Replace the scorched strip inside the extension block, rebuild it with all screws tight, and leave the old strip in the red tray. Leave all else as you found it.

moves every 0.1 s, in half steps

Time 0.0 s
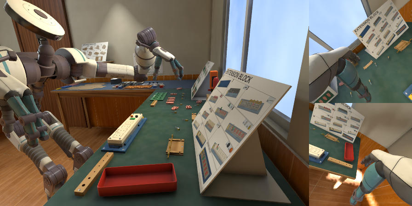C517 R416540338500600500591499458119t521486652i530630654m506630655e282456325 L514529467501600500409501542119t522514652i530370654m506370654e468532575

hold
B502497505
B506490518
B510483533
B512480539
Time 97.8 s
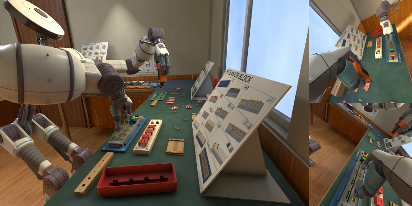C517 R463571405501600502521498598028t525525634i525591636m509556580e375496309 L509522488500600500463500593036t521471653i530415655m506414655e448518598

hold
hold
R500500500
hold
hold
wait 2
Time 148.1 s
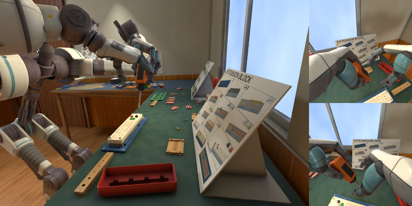C517 R481519400514582555597500476079t521508653i530608655m506608655e357480305 L487514418484586452405499531036t521471653i529415654m506414654e473520556

R504538521502500501500e519516502
R504538521
R502534521
R503526519
R501516513
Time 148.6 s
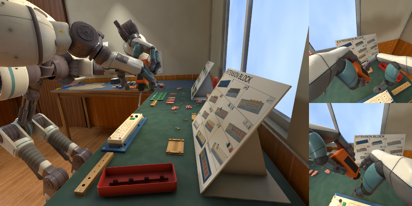C517 R482528406514582556597500476079t521508653i530608655m506608655e361483305 L487514418484586452405499531036t521471653i529415654m506414654e473520556

R496510509
R489504506
R485500504
R484500506
R484500506
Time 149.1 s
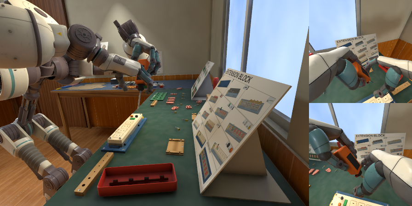C517 R479529407514582556597500476081t521508653i530611654m506608655e361483305 L487514418484586452405499531036t521471653i529415654m506414654e473520556

hold
Ri500496501
Ri500498500
Ri500499500
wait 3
R505500498
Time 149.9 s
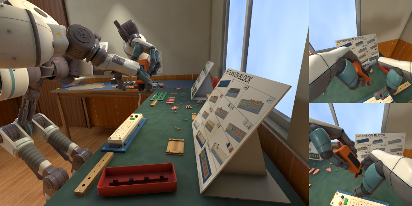C517 R478529407514582556597500476080t521508653i530608655m506608655e360483305 L487514418484586452405499531036t521471653i529415654m506414654e473520556

R511498494
R511496494
R508494492
R502486490
R497474481e485500495
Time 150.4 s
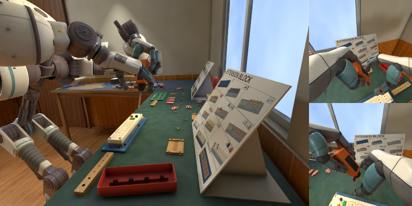C517 R481527405514582556597500476080t521508653i530608655m506608655e360482305 L487514418484586452405499531036t521471653i529415654m506414654e473520556

R493458466e471500491
R490452449498498499500e459500488 L496498498
R485466434498496499500 L486500487505504498500
R481492424497494501500 L473502473511510494500
R479514414496492500500 L457506450517516490500
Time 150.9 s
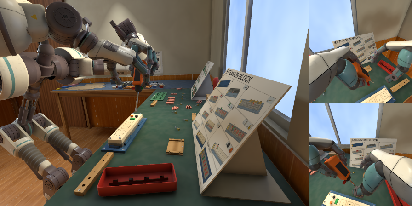C517 R477520389512583555598500479080t521508653i530608655m506608655e349484302 L483515415484589458406500535036t521471653i529415654m506414654e474519552

R479526405496492500500e441534485 L443508435523520488500
R477532404496492500500e443538486 L435510429525522487500e523458405
R477532404495492502500e446536489 L433510429526524485500e517454403
R476528406493492501500 L432508430524524485500e511456396
R476530406493492501500 L432512432525524487500e508460398
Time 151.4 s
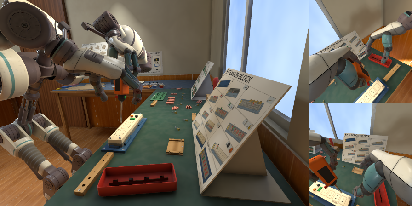C517 R470528363507586551599499487080t521508653i530608655m506608655e334493299 L466519397490598483416501554036t521471653i529415654m506414654e479509527

R476530406496492500500 L433510433525522487500e503460396
R476530406496492500500 L439510436523520488500e496462400
R476532406493492501500 L452512450517516490500e494470425
R476530406493492501500 L467516466512512492500
R477530409493492501500 L481522483506508496500
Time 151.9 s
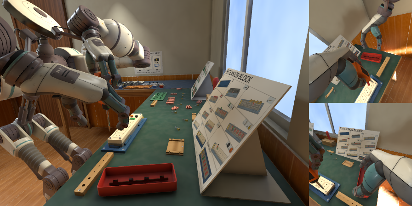C517 R464536337503588547600499495080t521508653i530608655m506608655e324498298 L453523384498600501425498566036t521471653i529415654m506414654e478501504

R478530407493492501500 L491528491
R479530410495492502500 L498518499
R477530413495492502500 L500504500500500500500
R481522430496494500500
R487514450496496500500
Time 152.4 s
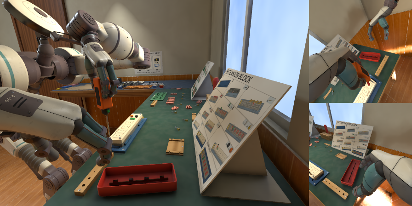C517 R458544316500590544600499502080t521508653i530608655m506608655e320501298 L453527383498600502426497567036t521471653i529415654m506414654e478503503

R495508476
hold
hold
hold
hold
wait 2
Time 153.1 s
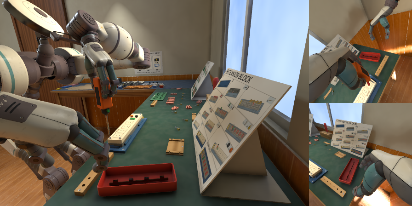C517 R458544314499591542600500502080t521508653i530608655m506608655e320501298 L453527383498600502426497567036t521471653i529415654m506414654e478503503

L500506500
L498514499501500498500
L500516500
L500514500
L499510502
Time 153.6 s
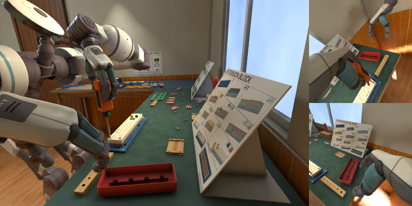C517 R458544314499591542600500502080t521508653i530608655m506608655e320501298 L453529383499600502426498567036t521471653i529415654m506415654e478504503

hold
L500512500m500510497
hold
L500514500
L502516501
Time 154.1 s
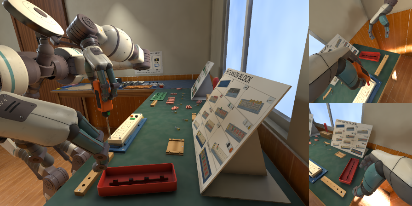C517 R458544314499591542600500502080t521508653i530608655m506608655e320501298 L453530383499600501426498567036t521471653i529415654m505415654e478505503

hold
L502516501
hold
hold
hold
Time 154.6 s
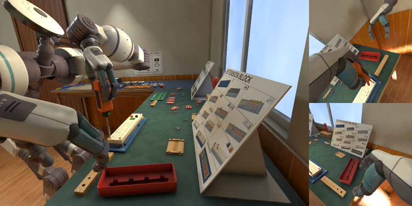C517 R458544314499591542600500502080t521508653i530608655m506608655e320501298 L453530383499600501426498567036t521471653i529415654m505415654e478505503

hold
hold
hold
hold
hold
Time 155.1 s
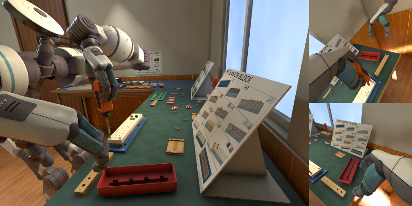C517 R458544314499591542600500502080t521508653i530608655m506608655e320501298 L453530383499600501426498567036t521471653i529415654m505415654e478505503

hold
hold
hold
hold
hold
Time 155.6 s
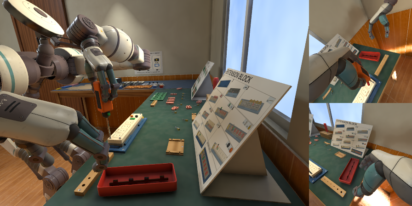C517 R458544314499591542600500502080t521508653i530608655m506608655e320501298 L453530383499600501426498567036t521471653i529415654m505415654e478505503

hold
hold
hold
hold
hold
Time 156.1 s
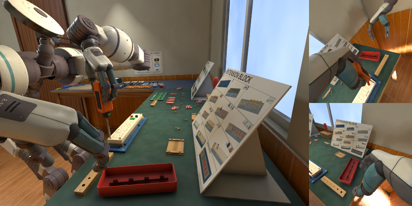C517 R458544314499591542600500502080t521508653i530608655m506608655e320501298 L453530383499600501426498567036t522471653i529415654m505415654e479505503

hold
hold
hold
Lt499469491m501508498
hold
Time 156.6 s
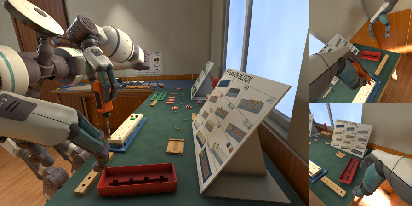C517 R458544314499591542600500502080t521508653i530608655m506608655e320501298 L453530384499600502425498566035t526472653i528415654m505417654e478505503

hold
Lt494468490m501505498
hold
Lt490469490i502521494
Lt489469490
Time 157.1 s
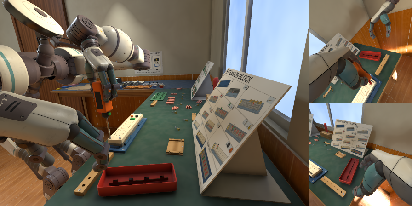C517 R458544314499591542600500502080t521508653i530608655m506608655e320501298 L453530384499600502424498565034t530471653i528414654m506418653e478505503

hold
Lt487469490
hold
L499512497t486469490i502522494
hold
Lt485469490
hold
Lt484469490
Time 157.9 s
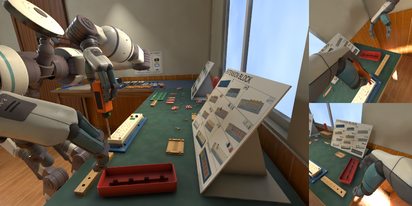C517 R458544314499591542600500502080t521508653i530608655m506608655e320501298 L453530383499600501424498565035t528471653i528414654m506418653e478505502

hold
hold
hold
hold
hold
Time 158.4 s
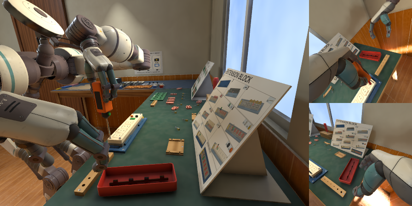C517 R458544314499591542600500502080t521508653i530608655m506608655e320501298 L453530383499600501424498565035t527471653i528414654m506418653e478505502

L501512498500500500500
L503512499500490500500
L503512499502476501500t485469490i502522494e497490481
R501502498 L503512499502466501500e495468476
L503512499502460501500e492434479
